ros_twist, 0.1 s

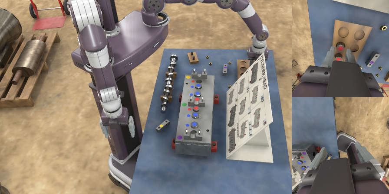R 283 -333 231, 1 0 -100, -79 -61 0, 94. L 453 493 62, 0 0 -100, -87 -50 0, 38. Base. Camera 975 -797 1196, -53 49 -69, 75 65 -12

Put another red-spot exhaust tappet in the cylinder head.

right_twist: {linear: {x: 0.000, y: 0.000, z: 0.000}, angular: {x: 0.00, y: 0.00, z: 0.00}}
right_gripper: {position: 0.094}
left_twist: {linear: {x: 0.002, y: -0.006, z: -0.029}, angular: {x: 0.00, y: 0.00, z: 0.00}}
left_gripper: {position: 0.038}
cmd_vel: {linear: {x: 0.000, y: 0.000}, angular: {z: 0.00}}
